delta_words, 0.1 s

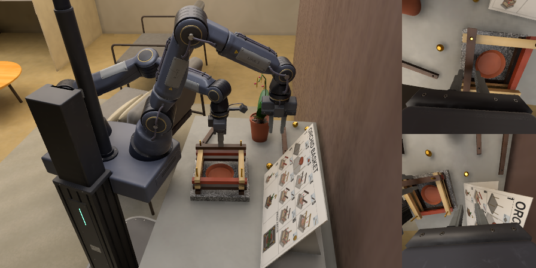R 221 686 940, 0 100 0, 99 0 -15, 27. L 30 797 1032, 0 100 1, -8 1 -100, 27. Base. Camera 937, -4 59 81, 100 6 0

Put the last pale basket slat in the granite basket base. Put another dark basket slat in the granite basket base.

R right 0 L right 2 up 11 near 22 tipright 3 close 27 B500500500
